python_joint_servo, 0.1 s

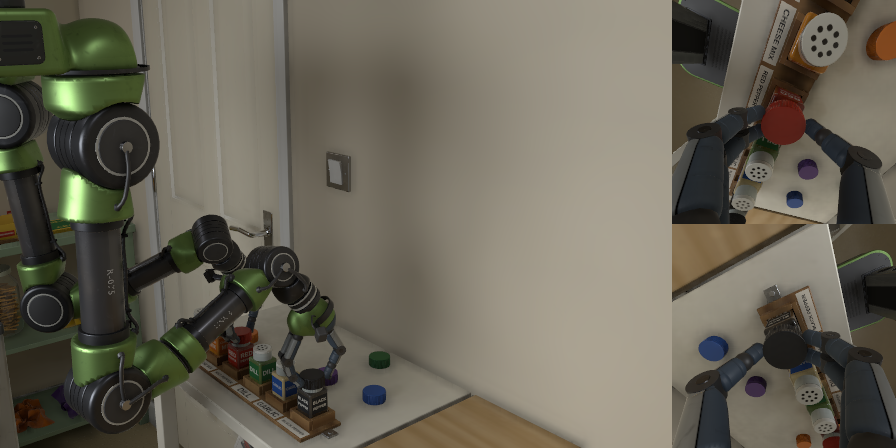R joints -5 -10 127 -15 -79 -159, 439 -216 952, 0 1 -100, -95 31 0, 40, tips 0 -29 145, 12 28 146, -12 28 146. L joints -35 -1 118 -31 -90 -134, 438 39 952, 0 0 -100, 95 31 0, 41, tips 0 30 145, 12 -28 147, -12 -28 147. Torso joints 689. Base. Camera -296 -1220 1596, 60 75 -27, 78 -62 -1
right.servo_j([-0.090, -0.183, 2.221, -0.257, -1.384, -2.772])
right.gripper.move(0.040)
right.move_thumb(0.000, -0.029, 0.145)
right.move_index(0.012, 0.028, 0.146)
right.move_middle(-0.012, 0.028, 0.146)
left.servo_j([-0.611, -0.016, 2.055, -0.541, -1.575, -2.344])
left.gripper.move(0.041)
left.move_thumb(0.000, 0.030, 0.145)
left.move_index(0.012, -0.028, 0.147)
left.move_middle(-0.012, -0.028, 0.147)
torso.move(0.689)
base.move(0.000, 0.000, 0.000)

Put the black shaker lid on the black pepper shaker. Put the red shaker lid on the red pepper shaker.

right.servo_j([-0.089, -0.166, 2.237, -0.258, -1.418, -2.777])
right.gripper.move(0.045)
right.move_thumb(0.000, -0.032, 0.145)
right.move_index(0.012, 0.032, 0.146)
right.move_middle(-0.012, 0.032, 0.146)
left.servo_j([-0.611, 0.002, 2.067, -0.539, -1.599, -2.363])
left.gripper.move(0.045)
left.move_thumb(0.000, 0.032, 0.145)
left.move_index(0.012, -0.032, 0.147)
left.move_middle(-0.012, -0.031, 0.147)
